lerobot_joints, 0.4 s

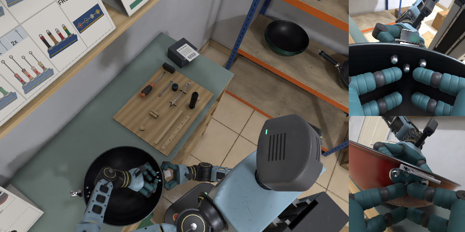R joints -23 -3 -38 92 122 -36 -72, 299 178 51, 44 87 23, 78 -50 38, 0, tips 19 -7 110, 19 8 109, -19 6 111, -19 -7 112. L joints 86 75 -122 111 -39 63 170, 290 189 50, -39 -74 -55, -92 34 18, 12, tips 19 14 109, 19 -14 109, -19 -14 109, -19 14 109. Torso joints 726. Base. Camera 105 348 1090, 32 -34 -88, -60 -80 9
{"right_j1.pos": -23.0, "right_j2.pos": -3.1, "right_j3.pos": -38.3, "right_j4.pos": 91.5, "right_j5.pos": 122.0, "right_j6.pos": -36.1, "right_j7.pos": -72.0, "right_grip.pos": 0, "right_thumb_x.pos": 18.6, "right_thumb_y.pos": -7.4, "right_thumb_z.pos": 109.6, "right_index_x.pos": 18.6, "right_index_y.pos": 7.9, "right_index_z.pos": 109.4, "right_middle_x.pos": -18.6, "right_middle_y.pos": 6.0, "right_middle_z.pos": 110.5, "right_ring_x.pos": -18.6, "right_ring_y.pos": -6.8, "right_ring_z.pos": 111.7, "left_j1.pos": 86.3, "left_j2.pos": 74.8, "left_j3.pos": -122.0, "left_j4.pos": 110.7, "left_j5.pos": -39.4, "left_j6.pos": 62.8, "left_j7.pos": 169.8, "left_grip.pos": 11, "left_thumb_x.pos": 18.6, "left_thumb_y.pos": 14.3, "left_thumb_z.pos": 108.8, "left_index_x.pos": 18.6, "left_index_y.pos": -13.8, "left_index_z.pos": 109.3, "left_middle_x.pos": -18.6, "left_middle_y.pos": -14.0, "left_middle_z.pos": 108.9, "left_ring_x.pos": -18.6, "left_ring_y.pos": 13.7, "left_ring_z.pos": 108.8, "t1.pos": 725.6, "forward.pos": 0.0, "left.pos": 0.0, "turn_left.pos": 0.0}

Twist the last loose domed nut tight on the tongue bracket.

{"right_j1.pos": -23.0, "right_j2.pos": -3.1, "right_j3.pos": -38.3, "right_j4.pos": 91.5, "right_j5.pos": 121.9, "right_j6.pos": -36.1, "right_j7.pos": -72.0, "right_grip.pos": 0, "right_thumb_x.pos": 18.6, "right_thumb_y.pos": -3.3, "right_thumb_z.pos": 107.0, "right_index_x.pos": 18.6, "right_index_y.pos": 1.3, "right_index_z.pos": 104.9, "right_middle_x.pos": -18.6, "right_middle_y.pos": 3.7, "right_middle_z.pos": 109.1, "right_ring_x.pos": -18.6, "right_ring_y.pos": -4.7, "right_ring_z.pos": 110.7, "left_j1.pos": 86.4, "left_j2.pos": 74.3, "left_j3.pos": -122.0, "left_j4.pos": 110.3, "left_j5.pos": -39.4, "left_j6.pos": 63.6, "left_j7.pos": 171.7, "left_grip.pos": 9, "left_thumb_x.pos": 18.6, "left_thumb_y.pos": 11.8, "left_thumb_z.pos": 108.7, "left_index_x.pos": 18.6, "left_index_y.pos": -11.5, "left_index_z.pos": 109.4, "left_middle_x.pos": -18.6, "left_middle_y.pos": -11.5, "left_middle_z.pos": 108.9, "left_ring_x.pos": -18.6, "left_ring_y.pos": 11.2, "left_ring_z.pos": 108.8, "t1.pos": 725.7, "forward.pos": 0.0, "left.pos": -0.1, "turn_left.pos": 0.0}
